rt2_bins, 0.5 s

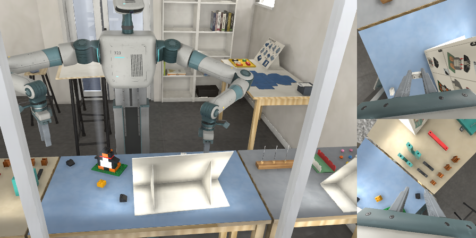R 444 -399 195, -1 0 -100, -86 -51 1, 52. L 521 364 100, 0 0 -100, 98 -20 0, 31. Base. Camera 1714 17 934, -88 15 -45, 15 99 3

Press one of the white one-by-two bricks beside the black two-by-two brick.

0 128 128 128 128 128 128 152 115 36 146 130 127 115 255 128 128 128
